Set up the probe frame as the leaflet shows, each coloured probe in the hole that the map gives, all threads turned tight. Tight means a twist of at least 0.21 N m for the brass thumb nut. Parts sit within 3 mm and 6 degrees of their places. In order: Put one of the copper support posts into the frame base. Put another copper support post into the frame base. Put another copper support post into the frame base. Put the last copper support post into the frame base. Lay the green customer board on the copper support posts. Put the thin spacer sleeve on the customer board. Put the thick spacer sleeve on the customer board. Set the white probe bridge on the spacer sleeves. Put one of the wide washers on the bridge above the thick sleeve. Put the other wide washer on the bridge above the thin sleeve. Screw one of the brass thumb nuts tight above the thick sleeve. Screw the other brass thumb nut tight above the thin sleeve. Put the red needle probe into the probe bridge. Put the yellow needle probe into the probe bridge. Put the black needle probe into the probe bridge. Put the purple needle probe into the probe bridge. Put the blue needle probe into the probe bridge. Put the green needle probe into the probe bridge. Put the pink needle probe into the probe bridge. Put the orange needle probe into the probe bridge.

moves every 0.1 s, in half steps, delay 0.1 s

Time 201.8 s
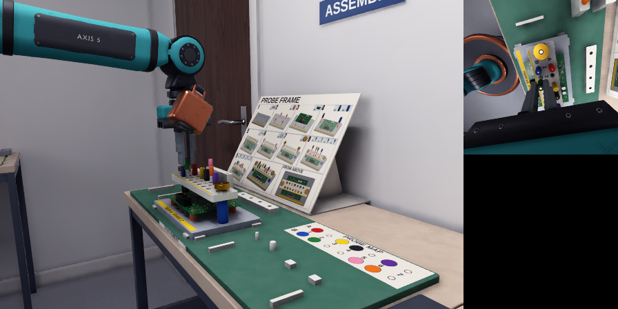C509 R474539451500600500589500546011

R499524499
hold
hold
hold
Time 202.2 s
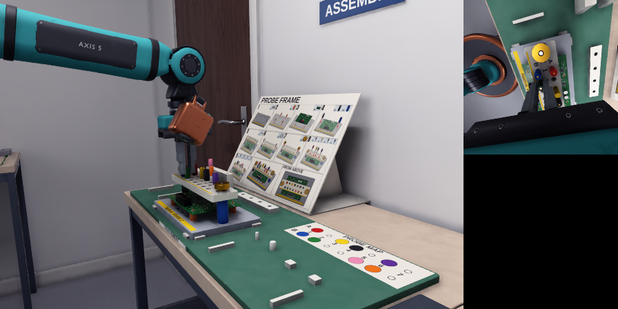C509 R474543451500600500589500546011

R499500499500500500510
R499500499500500500507
hold
hold
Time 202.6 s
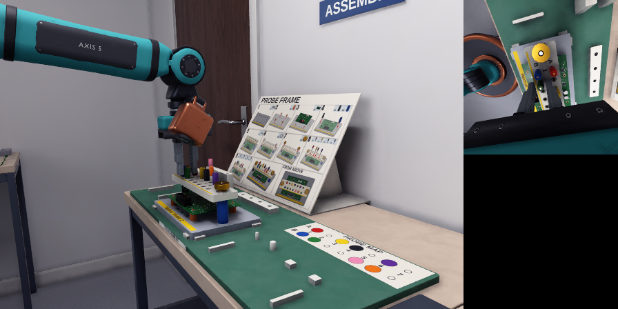C509 R474543451500600500589500546019

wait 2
R497480500
R499462501
R501446517
R503446538
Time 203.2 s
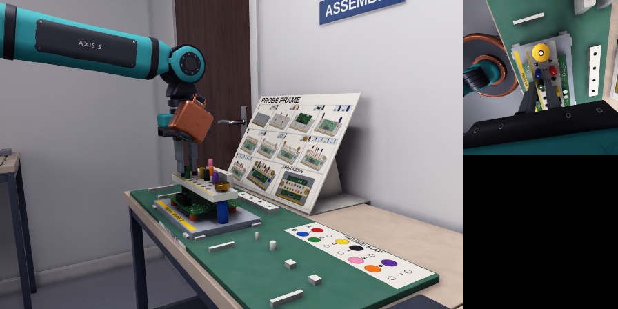C509 R474541451500600500589500546018

R509466573
R512490603500500500505
R516510625
R516518637
